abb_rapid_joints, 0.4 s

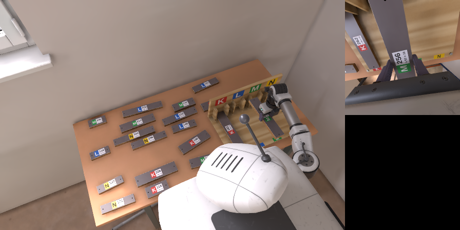R joints 104 101 -94 90 -79 86 -15, 529 -478 147, 0 0 -100, 0 -100 0, 51. Torso joints 687. Base. Camera 23 201 1322, 51 -16 -84, -37 -93 -5
MoveAbsJ [103.8,101.1,-93.6,89.7,-78.9,86.4,-14.9], vmax, fine, tool0;
g_MoveTo 51.4;
Set_torso [687.3];
Set_base [0.0,0.0,0.0];

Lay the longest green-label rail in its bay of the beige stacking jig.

MoveAbsJ [104.0,101.3,-93.4,90.0,-78.8,86.4,-14.7], vmax, fine, tool0;
g_MoveTo 41.5;
Set_base [10.4,-46.7,0.0];
